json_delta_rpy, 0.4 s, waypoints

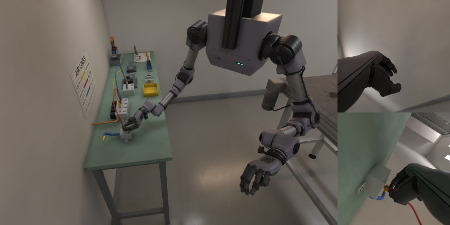R 482 -437 75, 86 -48 -17, 49 87 0, 5, tips 15 40 122, 22 60 125, 5 59 125, -12 43 56, -28 40 51. L 523 360 273, 71 13 -69, -68 39 -62, 30, tips 15 -24 124, 22 -69 125, 5 -69 125, -11 -40 66, -27 -38 60. Base. Camera 974 437 904, -57 -56 -60, -68 73 -4

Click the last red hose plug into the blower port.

{"right": {"position": {"x": -8.3, "y": -3.1, "z": -15.2}, "rotation": {"roll": 0.2, "pitch": 1.4, "yaw": -0.4}, "grip": 0.00, "thumb": {"thumb_x": 6.1, "thumb_y": 35.3, "thumb_z": -20.8}, "index": {"index_x": -2.0, "index_y": -22.3, "index_z": -10.3}, "middle": {"middle_x": 0.0, "middle_y": -21.0, "middle_z": -11.0}, "ring": {"ring_x": 0.1, "ring_y": 0.0, "ring_z": -0.1}, "little": {"little_x": 0.3, "little_y": -0.5, "little_z": 0.2}}, "left": {"position": {"x": -0.7, "y": 0.3, "z": -0.2}, "rotation": {"roll": 0.0, "pitch": 0.1, "yaw": 0.0}, "thumb": {"thumb_x": 0.1, "thumb_y": -0.1, "thumb_z": 0.0}, "index": {"index_x": -0.4, "index_y": -0.3, "index_z": 0.1}, "middle": {"middle_x": 0.0, "middle_y": 0.5, "middle_z": 0.1}, "ring": {"ring_x": -0.2, "ring_y": 0.0, "ring_z": 0.1}, "little": {"little_x": -0.3, "little_y": -0.2, "little_z": -0.2}}}
